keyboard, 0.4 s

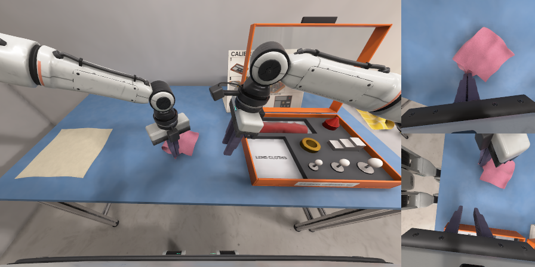R 88 353 262, -14 99 0, 2 0 100, 34. L -101 448 300, 0 100 1, 85 0 53, 2. Base. Head 0 48. Camera 475, 0 74 67, 100 0 0

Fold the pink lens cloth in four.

L> a21 r12 s7 e15 x2
